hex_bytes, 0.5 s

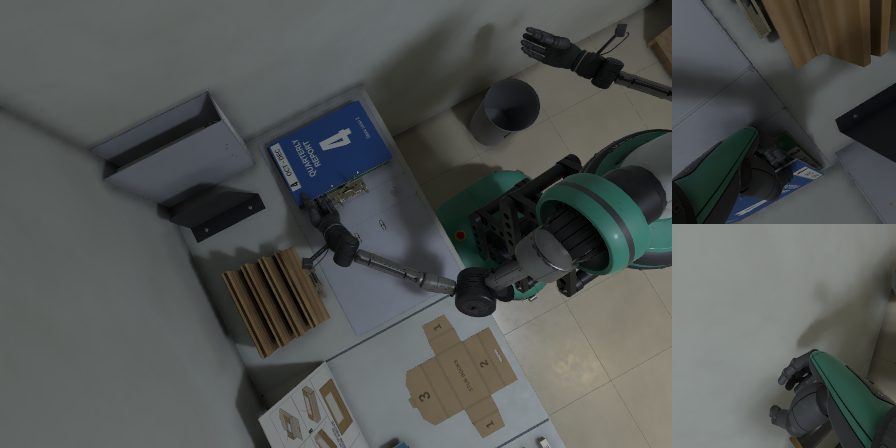R 536 1094 668, -94 -25 25, -3 76 65, 30, tips 15 24 124, 21 70 125, 4 70 125, -12 70 121, -27 72 109. L -96 1150 221, -53 2 85, -4 -100 0, 0, tips 16 -43 122, 20 -54 124, 5 -55 123, -12 -56 122, -27 -56 109. Base. Camera 2008, -1 99 13, 100 1 0

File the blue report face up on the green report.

800800800800800800AEC80080080080080080080080080080080080080080080080B7DB80985D80180CFFF800800800800800800800800800800800800800800800800800800
